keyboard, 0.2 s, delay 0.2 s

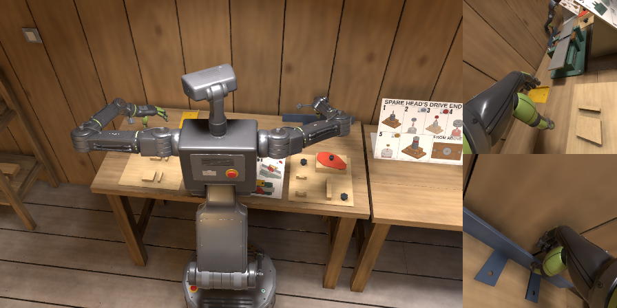R 414 1437 1686, 19 96 19, 10 -22 97, 35, tips 15 21 124, 21 72 126, 4 69 125, -12 69 122, -28 72 109. L -409 1333 1505, 23 97 12, -86 26 -44, 89, tips 16 6 124, 21 -99 125, 4 -99 125, -13 -99 121, -27 -98 106. Base. Camera 1501, -2 72 70, 100 3 0

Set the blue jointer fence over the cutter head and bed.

R> f6 q1 x6 thumb 0 1 0 index 0 1 0
